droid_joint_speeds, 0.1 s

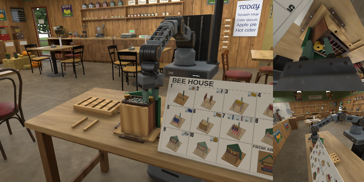R joints -6 66 46 0 68 -52, 682 69 173, 0 0 -100, 85 -52 0, 33. Torso joints 578. Base. Camera 1347 435 468, -79 -52 -33, -54 84 -3

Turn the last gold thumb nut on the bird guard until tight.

[0.00, -0.01, 0.01, 0.00, -0.01, -1.46, 0.65, 0.000, 0.000, 0.000, 0.00]
